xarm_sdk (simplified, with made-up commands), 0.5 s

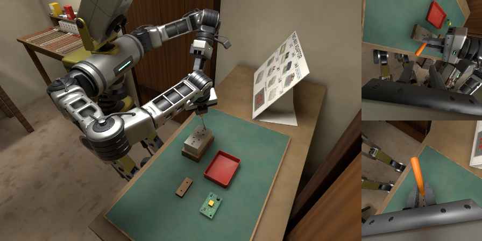R 415 16 151, -14 44 -89, 82 55 15, 15. L 373 95 250, 0 -57 -82, 0 -82 57, 40. Base. Camera 618 -555 668, -33 65 -68, 91 41 -5
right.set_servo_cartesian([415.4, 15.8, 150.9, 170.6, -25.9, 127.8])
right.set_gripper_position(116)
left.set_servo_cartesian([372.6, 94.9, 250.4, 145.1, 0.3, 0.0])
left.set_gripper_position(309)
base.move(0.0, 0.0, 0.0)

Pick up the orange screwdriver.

right.set_servo_cartesian([383.3, -38.3, 188.3, 178.6, -43.5, 93.6])
right.set_gripper_position(0)
left.set_servo_cartesian([379.7, 28.7, 256.5, 135.1, 0.0, -0.1])
base.move(-0.2, 0.0, 0.0)
